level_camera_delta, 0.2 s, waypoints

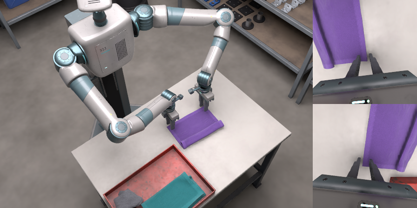R -13 1675 1014, 2 100 -4, 52 -5 -86, 34. L 190 1675 1135, 3 100 -5, -52 6 85, 34. Base. Camera 1690, -5 82 57, 100 6 0

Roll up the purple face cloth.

R500502500500500500499 L500503501500500500500 B500501500
